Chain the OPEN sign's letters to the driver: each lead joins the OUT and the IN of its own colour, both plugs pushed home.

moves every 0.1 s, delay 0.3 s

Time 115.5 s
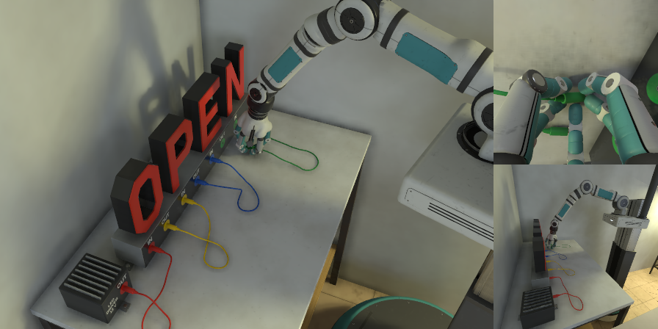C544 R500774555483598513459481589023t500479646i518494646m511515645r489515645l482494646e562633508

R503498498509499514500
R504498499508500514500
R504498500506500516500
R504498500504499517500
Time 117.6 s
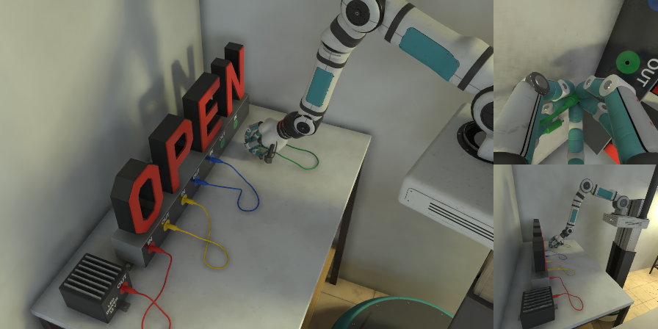C544 R501772554437569536480441578012t500484645i513496644m508511643r493510643l486496644e565632512

R501498500t500508495i488504492m492490492r507490492l513504491
Rt500509495i487504491r508490492l514504491
R501498500500500501500i486504491m492489491r508490492
R501491500500500502500t500509495r508489492l514504491
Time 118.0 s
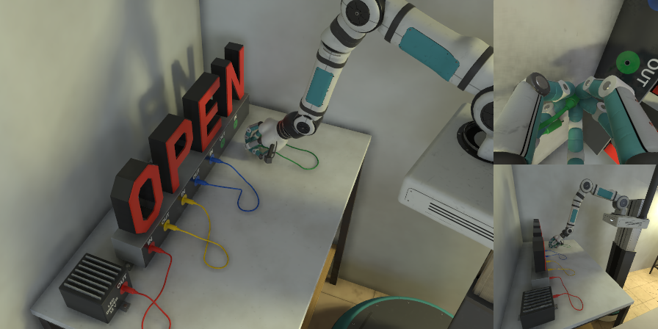C544 R501772554437569536480441578009t500485644i512496643m507509643r493509643l487496643e565632512

R502482499501499503500i486505490m491489490r508489491
R502475496503498505500t500510494i485505490l515504490
R501474492504497508500m491488490r509488490l516504490
R500481488505497512500i484505489m490488490
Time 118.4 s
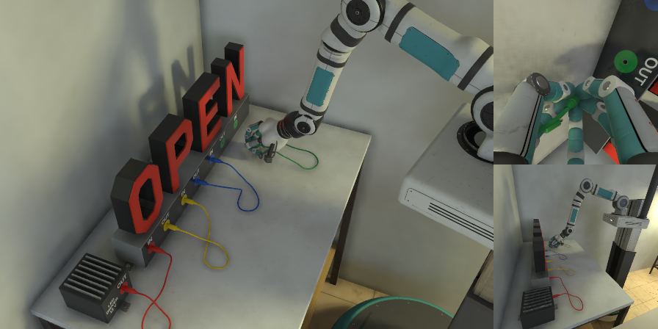C544 R501770554436568536481441578008t500486644i512496643m507509643r494509642l488496643e566631512

R501491485507496514500t500512493i482506487m489486488r511486488l519505488
R501500484507496514500t500513492i481506486m488485487r512485487l520505487
R500507485507497514500l520505486
R499510488507497514500
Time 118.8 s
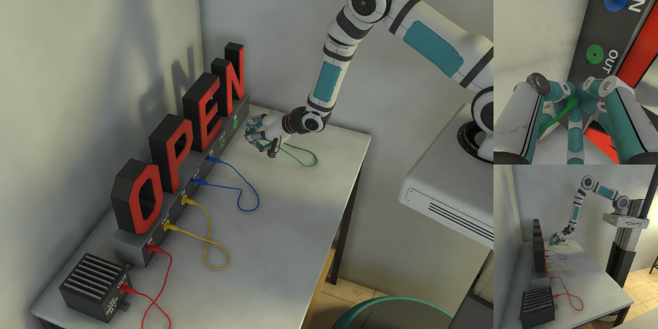C544 R501760551427557537485434574008t500486643i511496643m507509642r494508642l488497643e567626511

R499511491506497512500
R500507495504498508500
hold
hold
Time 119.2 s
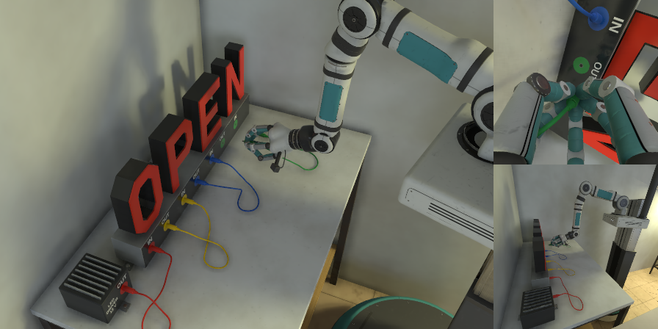C544 R500762544415537538496425566007t500486643i511496643m507508642r494508642l488497643e564638512

hold
R491505506499499499500
R481510511499498498500
R479510512499497498500
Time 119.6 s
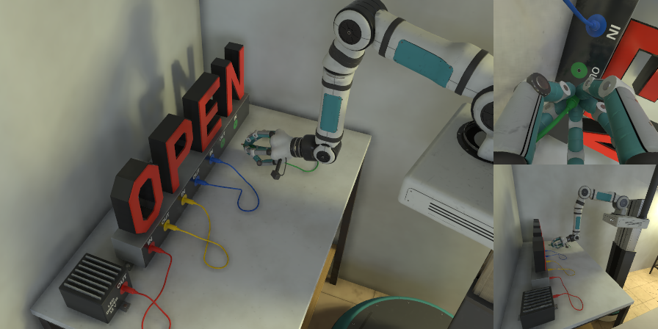C544 R500764543412530537501422563007t500486643i511496643m507508642r494508642l488497643e563644513

R482507510498498498500
R485502508
R488499505
R492499504
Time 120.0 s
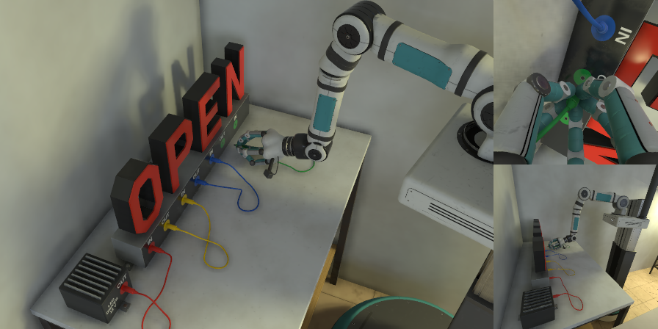C544 R493767546412532534497423564007t500486643i511496643m507508642r494508642l488497643e563647513

R495499503
R496499502
R496499502
R496499502i480506485m487486487r512485486l520504486
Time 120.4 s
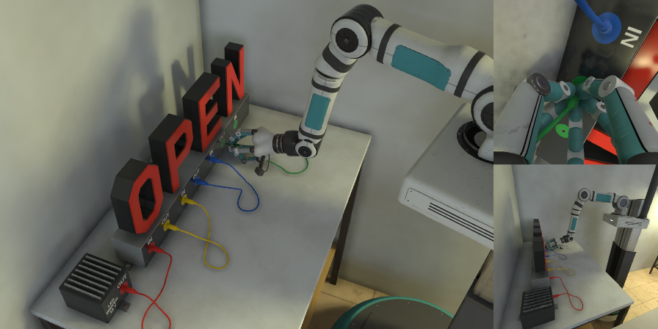C544 R487768549412533533496424565007t500486643i511496643m507508642r494508642l488497643e562649513

R496499502
R495499503
R493499504
R490499505
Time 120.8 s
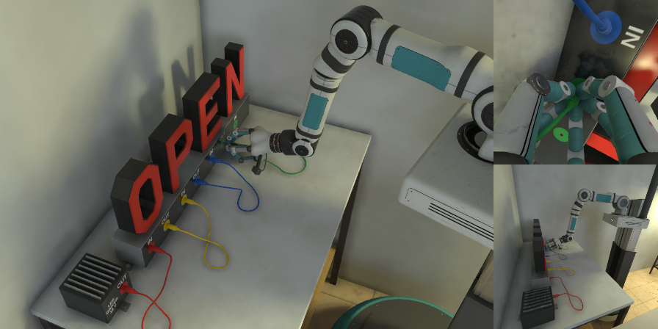C544 R485768550412533533496424565007t500486643i511496643m507508642r494508642l488497643e562649512

R488499506
Rt500514491i481507486m488485486r511486487l520506485
hold
hold
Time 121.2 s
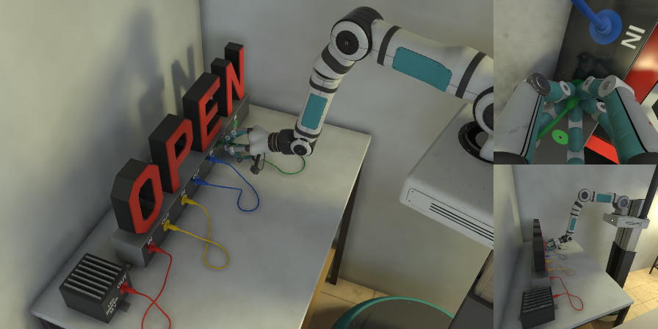C544 R484768550412533533496424565007t500486643i511496642m507508642r494508642l488496643e561650512

R497499502
R501499501
R502499500
R502499500t500510494i485505491m491488491r509489491l515505490
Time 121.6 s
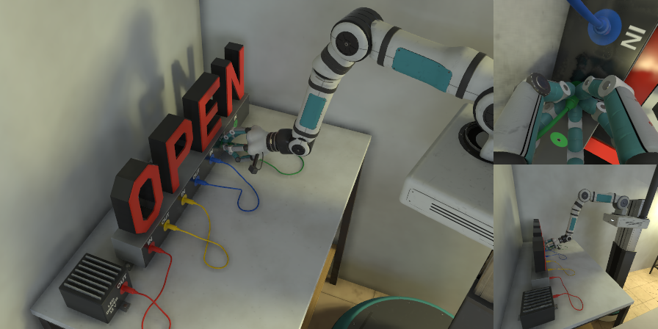C544 R483768551412533533496424565007t500486643i511496642m506508642r494507641l488496643e561650512

Rt500504498i495502497m497496497r503496497l505502497
R502499500t500499500i500500499m500500499r500499500l500499500
Ri500500499m500501500r500500499
Rt500499500i500500499m500501500l500500499
Ri500500499m500501500r499501500l499500500
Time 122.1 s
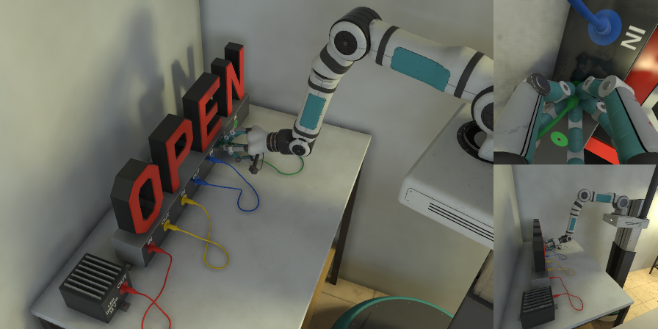C544 R483768551412533533496424565009t500485644i512496643m507509642r493508642l488497643e561650512

Rt500497500i502499500m501502500r498502500l497499500
Rt500496499i503499500m502503500r497503500l496499500
Ri503499500m502503500r498502500l498499500
Rt500497501i504499501m503505501r497504502l496499501
Rt500497502i505498503m504506503r496506503l495498502
R504499499t500496502i506498503m504506503r496507503l494498502
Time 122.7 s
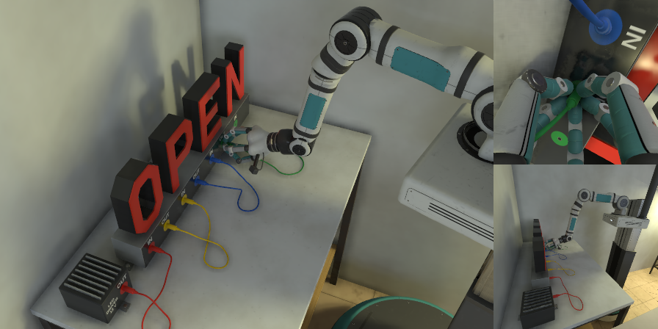C544 R483768551412533534496424565016t500481644i515495642m509512642r491511642l484495643e561650512

R508499498t500497502i505499503m503505503r497506503l495498503
R513497495m502503502r498504502l497499502
R516494493t500499501i502500501l498499501
R518487493t500499500
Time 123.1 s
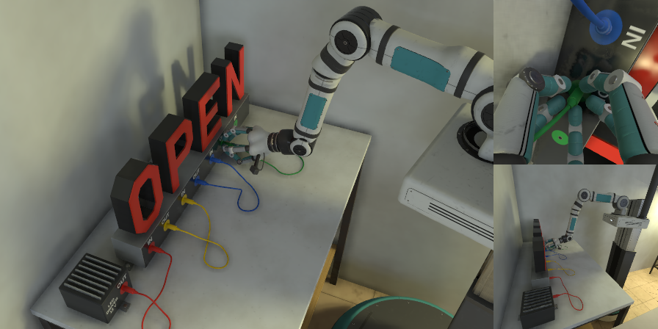C544 R484768550412533533496424565029t500477645i521493645m513518645r487517645l479493645e561649512

R518480494499500499500
R517477499497500494500
R515478505494501489500
R514481510493502485500
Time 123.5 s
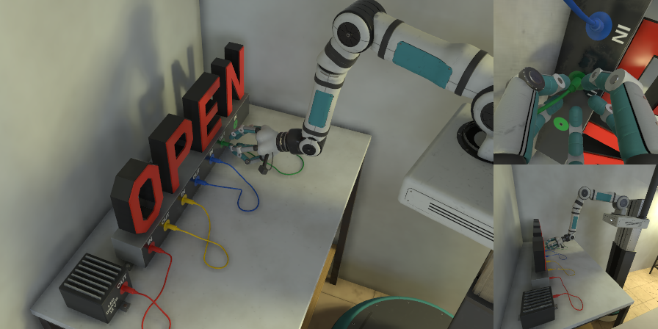C544 R491764547412534533496424565034t500475646i523493646m514520647r486520646l476492646e563645513

R513486513494502482500
R512490516496504480500
R511492517498505478500
R509494517498505478500
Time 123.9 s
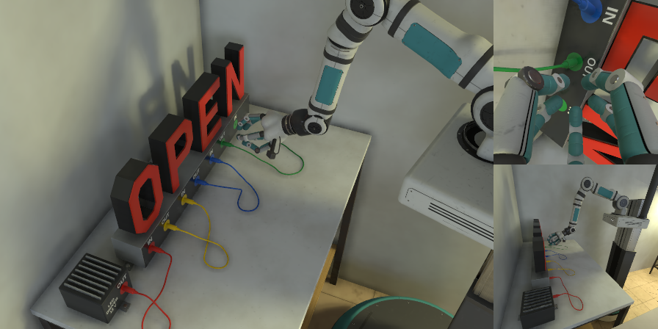C544 R497756550421552532484432571034t500475646i523493646m514520647r486520646l476492646e567628512

R508496518497504478500
R508497518495504479500
R508498518494505480500t500501500i499500500m499499500r500500501l501500500
R508500516493504483500i498501499m499498499r501499499l502501499
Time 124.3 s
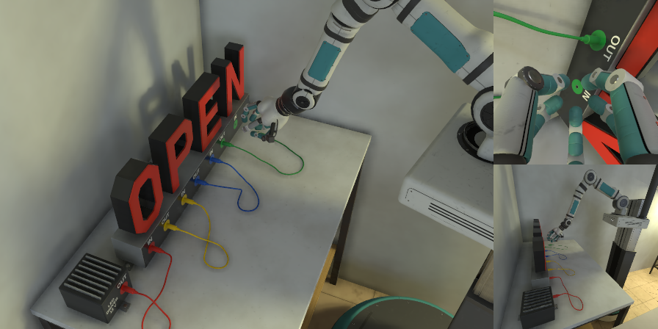C544 R502755558444575534468443575034t500475646i523493646m514520647r486520646l476492646e571616508

R507500514493503486500t500508497i489504495m493490495r507491495l511504495
R507500516491503487500t500502500i499500500m499499500r501498500l502501500
R508501517489503488500t500506497i492502496m495493496r505493496l508502496
R508503516488503491500t500498502i504498503m503504503r497503503l496499503
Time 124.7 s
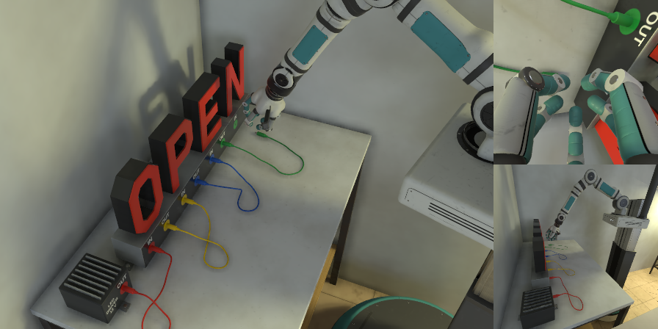C544 R506755565469591528459460582032t500476646i522493646m513519646r486519646l477493646e571615508

R508503515488503493500t500503499i496501498m498496498r502497498l504501498
R508502514489502494500t500508496i489504494m493490494r507491494l511504494
R507502512492501494500t500498501i504499502m502503502r498503502l497499502
R505501508496501495500
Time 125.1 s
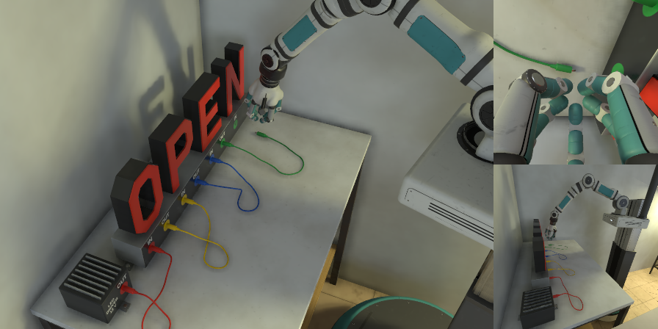C544 R509756572485598514458481589023t500480645i518494645m511515645r489515645l482494645e571622512

R503500503i509497505
hold
hold
hold
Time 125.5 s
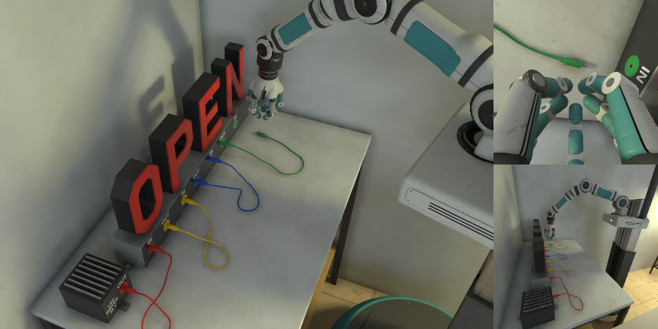C544 R511757576493600504459494591024t500479646i519494646m511516646r488516646l481494646e571630517

hold
hold
R501500499
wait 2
R501501499
R500512495
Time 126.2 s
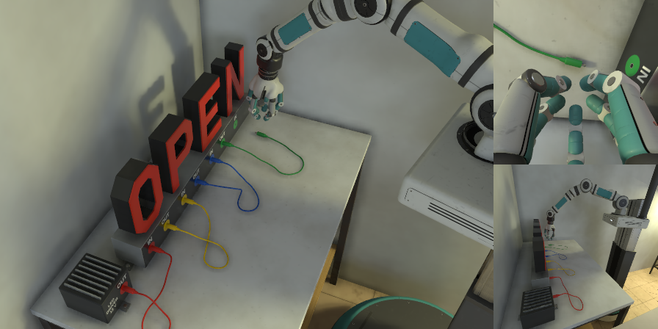C544 R511757576493600504459494591028t500478647i521493647m513518647r487518647l479493647e571630517

R498524491499499500500
R498528491
R500526494
R501520496
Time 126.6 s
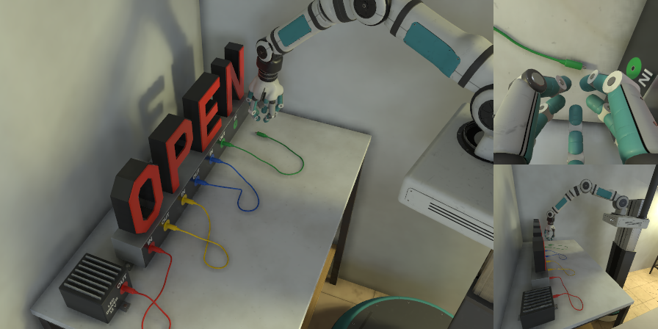C544 R511760575493600504459494591028t500478647i521493647m513518647r487518647l479493647e571631517

R501514498
R500508500
R500505500
R500504501
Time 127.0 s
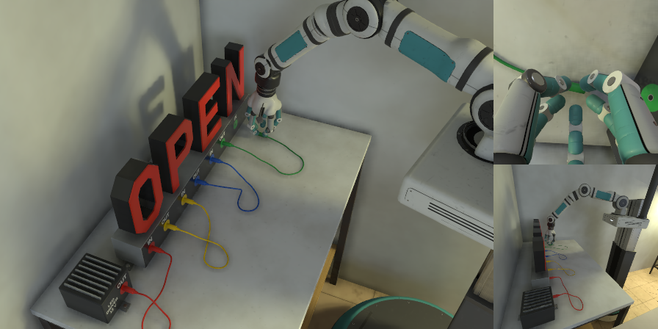C544 R510772572493600503458495591028t500478647i521493647m513518647r487518647l479493647e568639518

R501504500t500501500i499500500m500499500r501499500l501500500
R501503500t500502499i497501498m497496498r502497498l504501498
hold
Rt500501500i500501500m499500500r500500501l500500501
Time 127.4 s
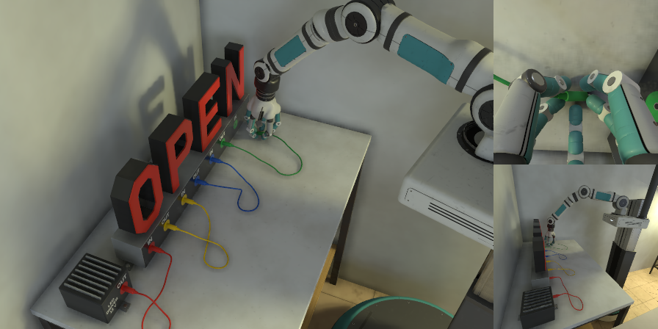C544 R509774572493600503458494590029t500478647i521493647m513518647r487518647l479493647e568642518

R501499500501500501500t500499500m500500501r499501500l499500500
R502498499506499504500t500501500i499500500m499499500r500499500l501500500
R502497498511498508500m499498499r501498499l502501499
R502496497513499510500
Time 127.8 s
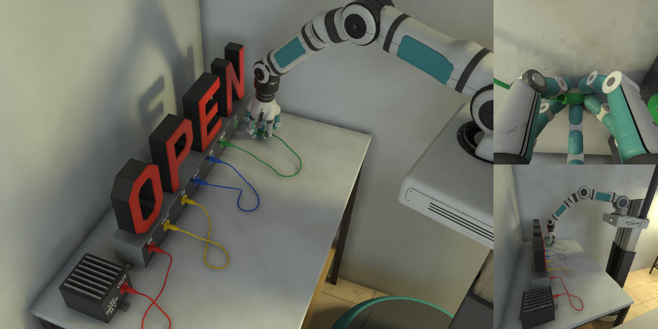C544 R509775572493600503458494590024t500479646i519494645m511516646r488516645l482494646e568643518

R503496498513500511500m499498499
R502496498512499513500
R503496498511499512500i499501500
R505496500509500510500
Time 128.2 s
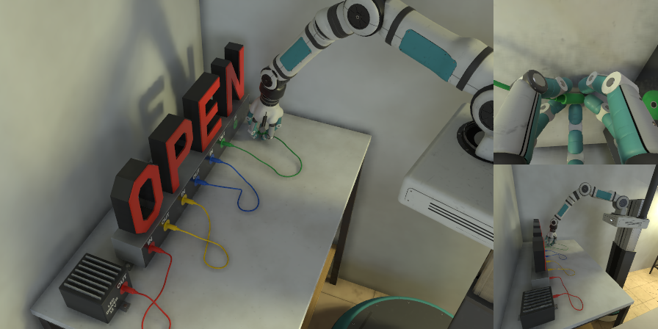C544 R510775572483597516458478588023t500480646i518494646m511515646r489515645l482494646e568636516

R503497500506499509500
R501498499505499508500
R502499499504499509500i501500500r500501500
R503499499502500512500
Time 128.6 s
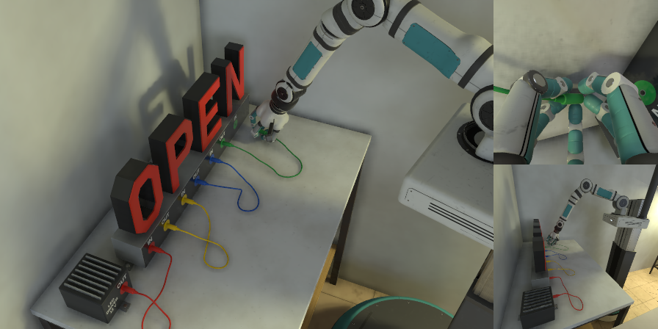C544 R510773572467589532463457582022t500480646i518494646m511515646r489515645l482494646e569630515

R504499500501500516500i501499500m500501500l500500501
R505499500500498520500
R505499499500497518500l500499500
R503499499500499510500l500500499
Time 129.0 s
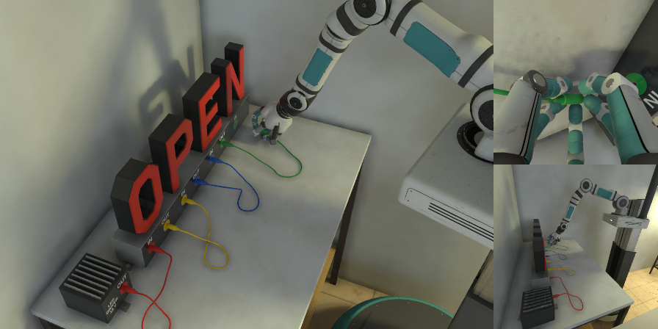C544 R510772572454581536469447579022t500480646i518495645m511515646r489515645l482494646e571630517

hold
Ri499500500r500499500l501500499
Rt500501500i499501500m500499500
hold
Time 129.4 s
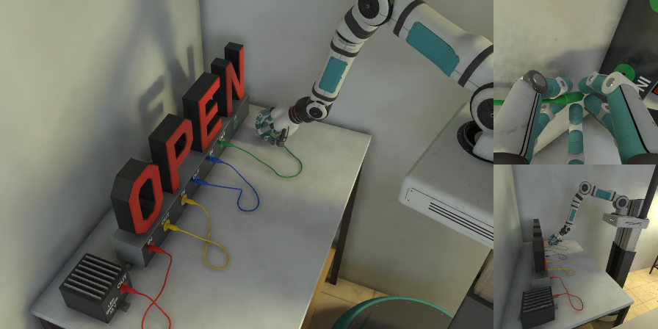C544 R511772572436568535480442579023t500480646i518494646m511515646r489515645l482494646e575634522

Rt500499500i501500500m501501500r499501500l499500500
R501498500i502499501m501502501r499502501l498500501
Rt500499501
hold
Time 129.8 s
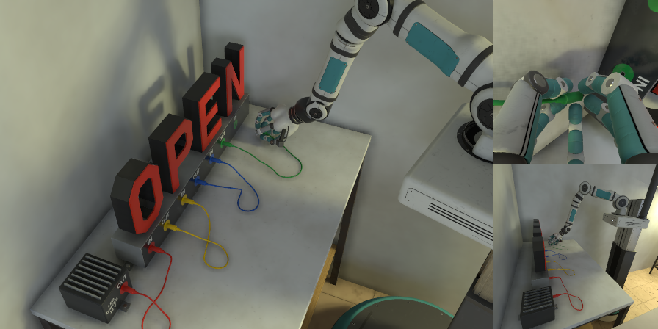C544 R511772572436568535481441579022t500481646i518494646m511515646r489515645l482494645e575634522

Rt500507497i491503496m494491495r506493496l509503496
Rt500501500i499500500m500499500r500500501l500500501
Rt500503498i496501498m498497498r502497498l504501498
Rt500507497i491503495m495493495r505493495l509502495
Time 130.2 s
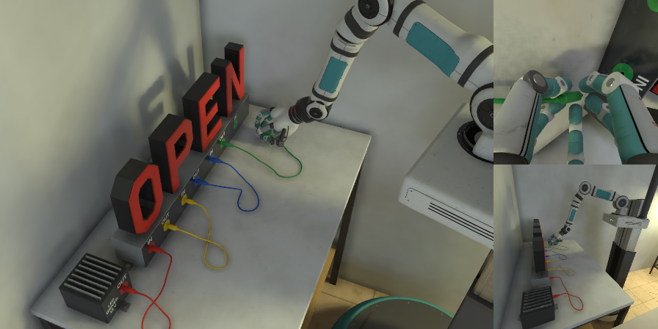C544 R511772572436568535481441579025t500479647i519494646m512516647r488516646l481494646e575634522

Ri491503495m494492495r505492495
hold
R501498500t500506497i492503495m495493495r505493496l509503495
Rt500508495i489504493m493490493r507491493l512504493
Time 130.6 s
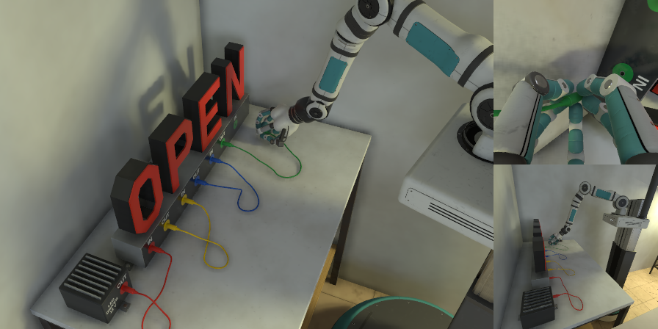C544 R511772572436568535481441579014t500484645i513496644m508511644r492512643l486496644e575634522

Rt500510495i487504492m492489492r508490493l514504492
R501494499t500510495r508489492
R501486499501499502500t500510494i487504491m492489491l514504491
R501478499502498504500i486505491m491488491r508489491
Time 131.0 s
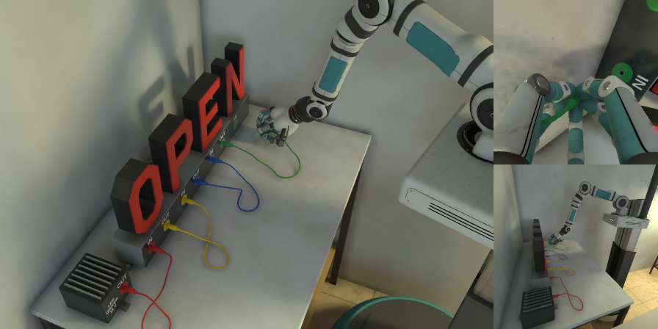C544 R511772572436568535481441579009t500486644i511496643m507510643r493510643l487497643e575634522

R502475497503498507500i485505490m491488490r508488490l515504490
R501477495505497510500t500510494m491487490
R501487493506496513500t500511493i484505489m490486489r509486489l517504489
R501496492507496514500t500513491i481506486m488484486r511485487l519505487
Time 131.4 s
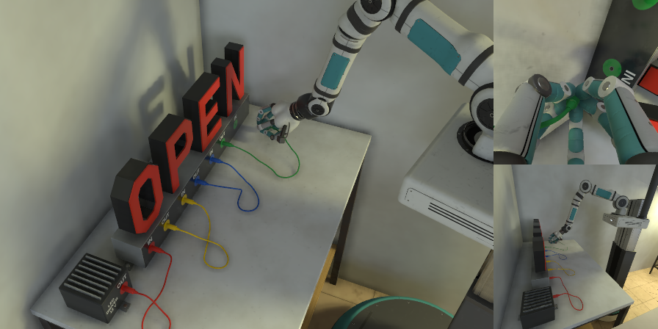C544 R511766571433566535481440578008t500487644i511496643m507509643r493510643l488497643e576630522

R500504491507497514500t500514491r511484487l520505486
R500509492507497514500m488484486
R500511494507497513500r511484486
R500509497505498510500
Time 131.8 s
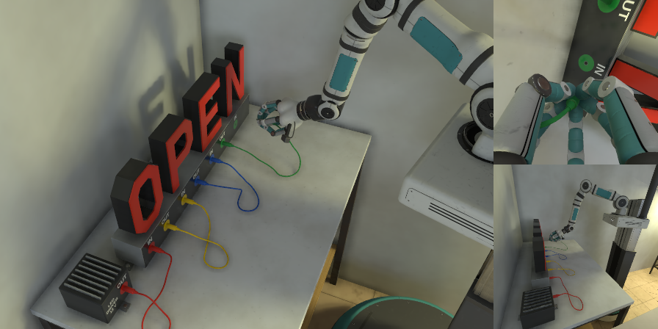C544 R510760569421550536489431571008t500487644i511496642m507509643r493509642l488497643e578631523

R500504498502499506500
R501500499501500502500
hold
hold
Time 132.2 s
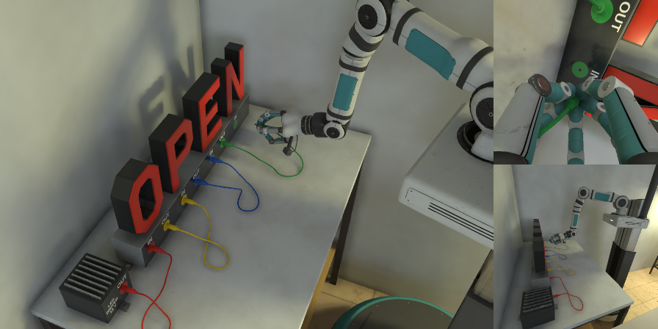C544 R510763566412531537500423564008t500487644i511496642m506509643r493509642l488497643e577644527

R490505505499498499500
R479511510499496497500
R477511510499496497500
R481506509499497497500t500515491i480507486m488483485r512484486l521506485
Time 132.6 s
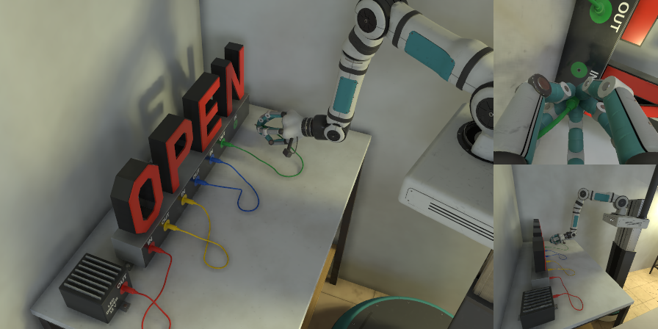C544 R510764566412529537501423563008t500487644i511496642m506509643r493509642l488497643e577645527

R485502507499498498500
R488499505
R491499503
R494499503
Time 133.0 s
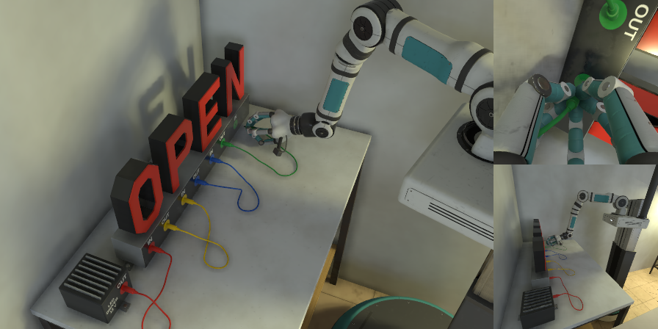C544 R500768570411533532494424565008t500487644i510496642m506509643r493509642l488497643e575650526

R496499503
R497499502
R496499501
R496499502
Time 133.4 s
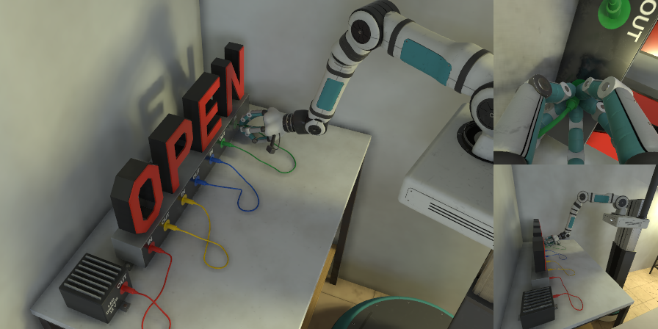C544 R495768572411534531494424565008t500487644i510497643m506509643r494509642l488497643e574652525

R494499503
R493500504
R492500505
R490500505
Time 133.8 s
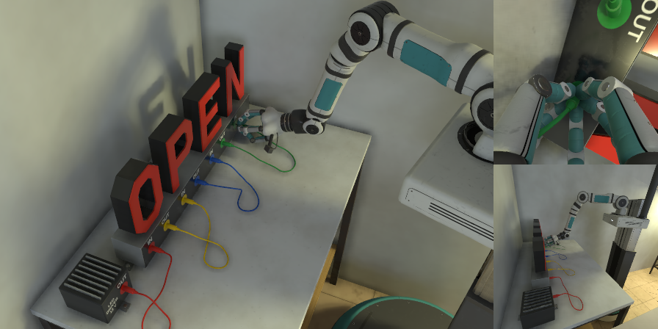C544 R494768573411534531494424565008t500487644i510496643m507509643r494509642l488497643e574652525

R492500504
hold
hold
R497500502
